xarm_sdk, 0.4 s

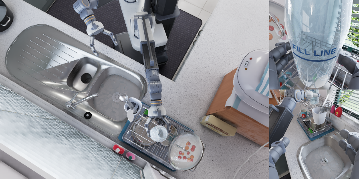R 347 442 562, -26 88 -40, 96 29 0, 100, tips 0 -59 146, 12 58 147, -12 58 147. L 197 953 498, 18 96 -23, 98 -19 -2, 75, tips 0 49 146, 12 -43 147, -12 -43 147. Camera 321 920 1545, -6 -21 -98, -96 26 0
right.set_servo_cartesian([346.8, 441.5, 562.3, 179.6, -66.2, 107.2])
right.set_gripper_position(672)
right.move_thumb(0.0, -58.9, 145.7)
right.move_index(11.5, 58.0, 147.1)
right.move_middle(-11.5, 57.9, 146.6)
left.set_servo_cartesian([196.8, 953.3, 497.7, -175.6, -76.5, 74.7])
left.set_gripper_position(504)
left.move_thumb(0.0, 48.7, 145.5)
left.move_index(11.5, -42.9, 146.6)
left.move_middle(-11.5, -43.4, 146.7)

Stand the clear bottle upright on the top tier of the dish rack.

right.set_servo_cartesian([346.8, 441.1, 562.4, 179.5, -66.2, 107.2])
right.set_gripper_position(675)
right.move_thumb(0.0, -59.1, 145.6)
right.move_index(11.5, 58.4, 147.0)
right.move_middle(-11.5, 58.3, 146.5)
left.set_servo_cartesian([197.8, 953.6, 494.6, -174.9, -76.2, 74.0])
left.set_gripper_position(405)
left.move_thumb(0.0, 45.7, 145.5)
left.move_index(11.5, -39.7, 146.5)
left.move_middle(-11.5, -40.3, 146.7)
